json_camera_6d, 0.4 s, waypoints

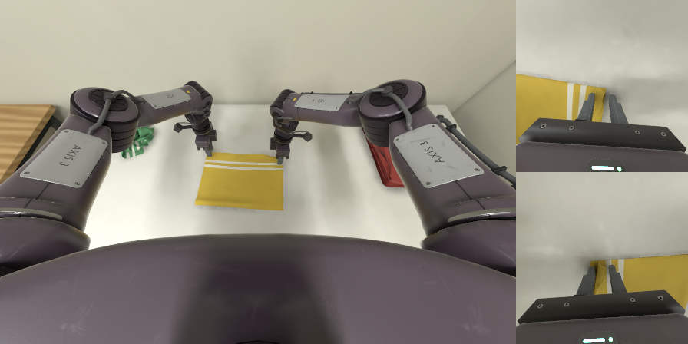R 91 -56 809, 0 53 85, -1 85 -53, 26. L -207 -92 828, 0 53 85, 1 -85 53, 26. Base. Head 0 62. Camera 1513, 0 -47 -88
{"right": {"position": [0.091, -0.056, 0.809], "rotation": [1.000, 0.008, 0.000, -0.007, 0.848, -0.530], "gripper": 0.026}, "left": {"position": [-0.207, -0.092, 0.828], "rotation": [-1.000, -0.006, 0.000, 0.005, -0.850, 0.527], "gripper": 0.026}, "base": [0.000, 0.000, 0.000], "head": [0.001, 1.081]}

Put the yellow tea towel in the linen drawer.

{"right": {"position": [0.091, -0.098, 0.833], "rotation": [1.000, 0.008, -0.001, -0.007, 0.935, -0.355], "gripper": 0.026}, "left": {"position": [-0.208, -0.117, 0.844], "rotation": [-1.000, -0.004, 0.000, 0.004, -0.938, 0.348], "gripper": 0.026}, "base": [0.000, 0.000, 0.000], "head": [0.001, 1.080]}
